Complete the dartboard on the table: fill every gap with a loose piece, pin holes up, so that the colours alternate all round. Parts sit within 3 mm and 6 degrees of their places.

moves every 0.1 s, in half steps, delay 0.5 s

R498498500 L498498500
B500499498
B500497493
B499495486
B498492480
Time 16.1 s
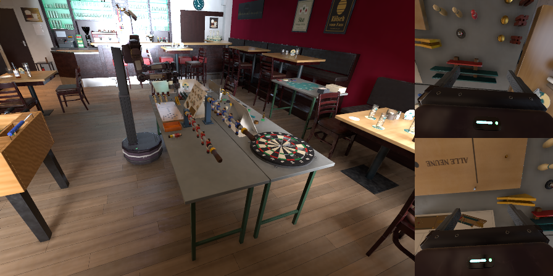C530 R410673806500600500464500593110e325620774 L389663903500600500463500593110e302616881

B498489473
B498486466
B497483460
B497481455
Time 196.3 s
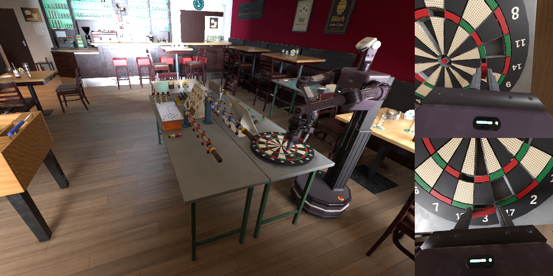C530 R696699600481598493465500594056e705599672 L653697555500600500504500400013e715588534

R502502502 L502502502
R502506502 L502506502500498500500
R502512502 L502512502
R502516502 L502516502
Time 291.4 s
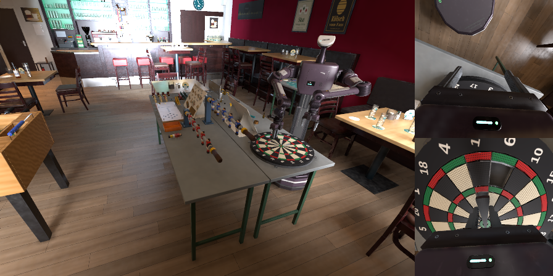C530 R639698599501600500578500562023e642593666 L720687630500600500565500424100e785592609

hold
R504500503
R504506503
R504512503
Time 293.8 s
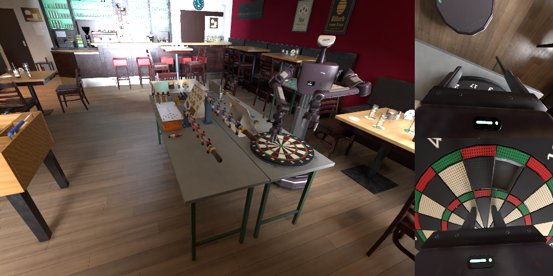C530 R640704599500600500578500563034e644597664 L720687630500600500564500424100e785592609

R456400599500428500500e437434596 L475498522500574500466e466482510
R453400605500422500500e445444605 L476498520500574502500e464478509
R455402603502422500500 L476498520500574502500
R455418603502422500500 L478498518500574500500
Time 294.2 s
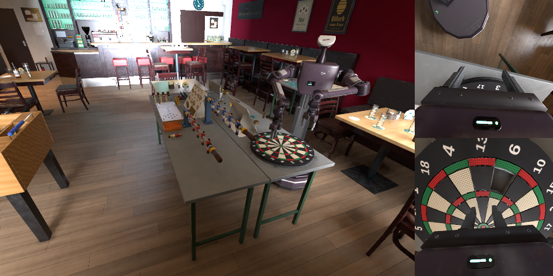C530 R637691605500600500567500575051e635585672 L717687632500600500539500408072e781591609

R455440603502422500500 L478498518500572500500
R454466603502422500500 L476498518500570500500
R455488597502426500500 L478500518500566500500e464482516
R467498577502442500500 L485500513500552500500
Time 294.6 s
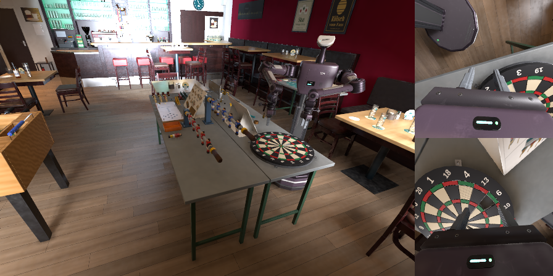C530 R626669627500600499517501599067e622572696 L710686636500600500483500401038e773587611

R480498553502460500500 L492498509500532502500
R493498525502480500500 L499498504500514502500
R501498506 L504498501500504500500
hold
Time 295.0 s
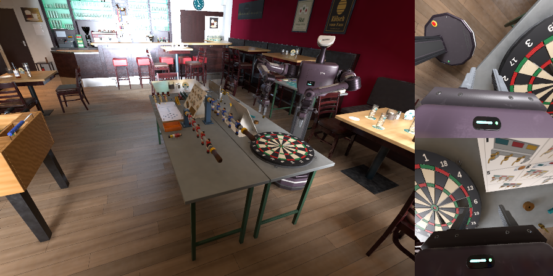C530 R616661648500600499460501591067e617572720 L705687640500600500435500424038e765583614

hold
hold
B498498500
B495495499
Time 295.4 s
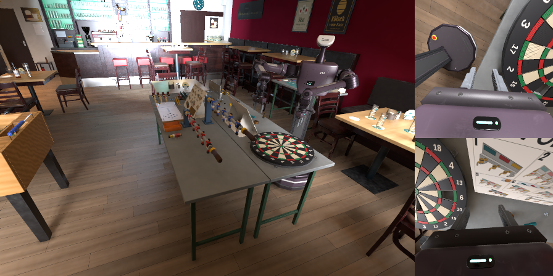C530 R613661655500600500443500582067e617575727 L704686641500600500424500435038e764582615

L502500502 B492491499
B489487498
B486483498
B482479497
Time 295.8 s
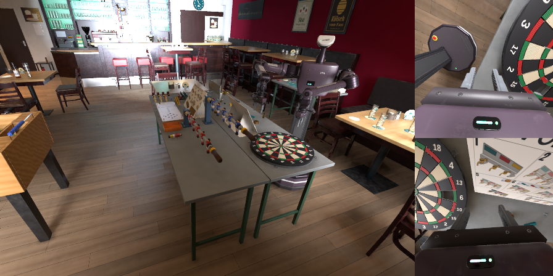C530 R613661655500600500444500583067e617575727 L704686641500600500424500435038e763582616

B479476497
B477473497
B474470496
B471467496
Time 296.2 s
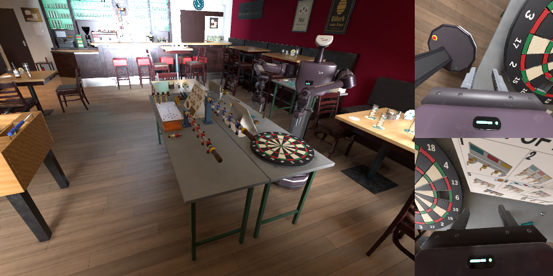C530 R608661664500600500444500583067e614575734 L699687649500600500424500435038e759582622

B468464495
B466461495
B464458494
B462456494
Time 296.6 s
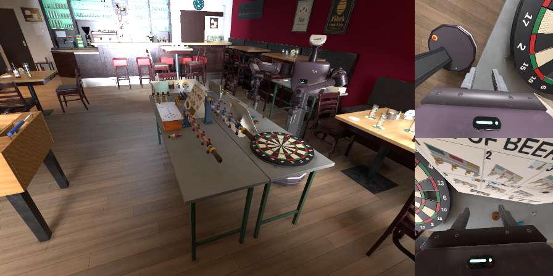C530 R600661680500600500445500584067e606575749 L690687664500600500423500436038e751582636

L502498500 B459454494
B458452494
B456450494
B455449493
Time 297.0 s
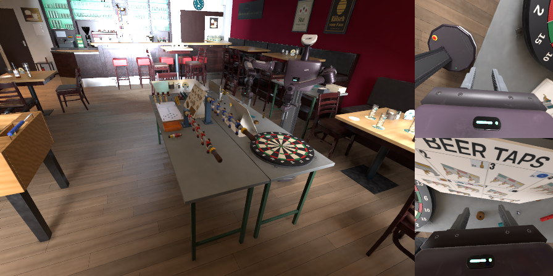C530 R590661700500600500446500584067e596575771 L680687683500600500422500437038e739582655

B454448493
B453446493
B452445493
B452445493
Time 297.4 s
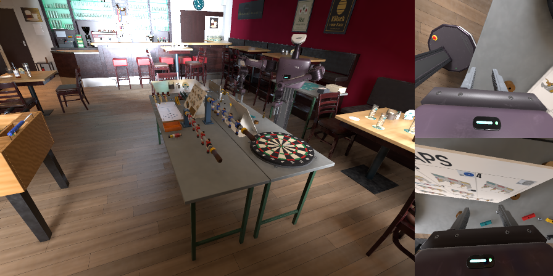C530 R576661728500600500448500585067e584575799 L666686709500600500421500438038e724582681

B452445493
B452445493
B452445493
B452446493
